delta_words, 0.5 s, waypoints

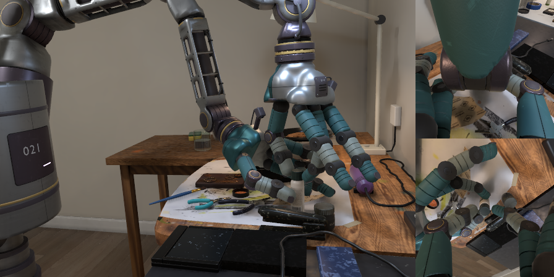R 189 225 755, 1 100 0, 50 -1 -87, 34, tips 0 -32 232, 37 158 212, 0 29 235, -37 160 211. L 183 278 761, 49 41 -77, -85 0 -53, 23, tips 0 27 231, 37 -124 232, 0 -24 234, -37 -124 232. Camera 340, -1 19 98, 100 7 0

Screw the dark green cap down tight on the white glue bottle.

R down 1 ccw 48 tipleft 1 close 11t500505500i500506494m500495500r500505495 L left 1 up 1 tipaway 0 close 14t500481493i500499500m500531486r500500500
